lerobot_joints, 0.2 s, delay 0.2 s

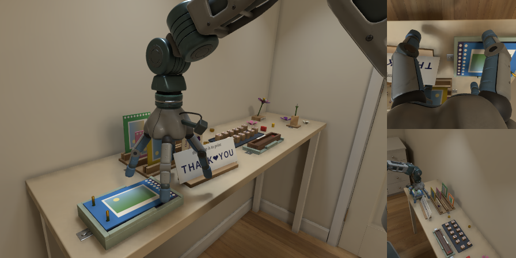R joints -42 51 33 91 2 55 -41, 609 42 858, 0 -2 -100, 85 53 -1, 160, tips 0 -94 157, 93 0 157, 0 93 158, -94 0 157. Torso joints 541. Base. Camera 330 420 1106, 48 -83 -29, -86 -51 4
{"j1.pos": -42.5, "j2.pos": 50.9, "j3.pos": 33.4, "j4.pos": 91.1, "j5.pos": 1.6, "j6.pos": 55.1, "j7.pos": -41.5, "grip.pos": 100, "thumb_x.pos": 0.0, "thumb_y.pos": -93.6, "thumb_z.pos": 157.4, "index_x.pos": 93.3, "index_y.pos": 0.0, "index_z.pos": 157.4, "middle_x.pos": 0.0, "middle_y.pos": 92.9, "middle_z.pos": 157.9, "ring_x.pos": -93.6, "ring_y.pos": 0.0, "ring_z.pos": 157.3, "t1.pos": 541.1, "forward.pos": 0.0, "left.pos": 0.0, "turn_left.pos": 0.0}

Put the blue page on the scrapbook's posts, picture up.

{"j1.pos": -50.3, "j2.pos": 49.9, "j3.pos": 31.9, "j4.pos": 92.1, "j5.pos": 6.6, "j6.pos": 56.4, "j7.pos": -36.8, "grip.pos": 100, "thumb_x.pos": 0.0, "thumb_y.pos": -94.0, "thumb_z.pos": 158.0, "index_x.pos": 93.7, "index_y.pos": 0.0, "index_z.pos": 157.4, "middle_x.pos": 0.0, "middle_y.pos": 93.4, "middle_z.pos": 157.7, "ring_x.pos": -93.6, "ring_y.pos": 0.0, "ring_z.pos": 157.9, "t1.pos": 540.8, "forward.pos": 0.0, "left.pos": 0.0, "turn_left.pos": 0.0}
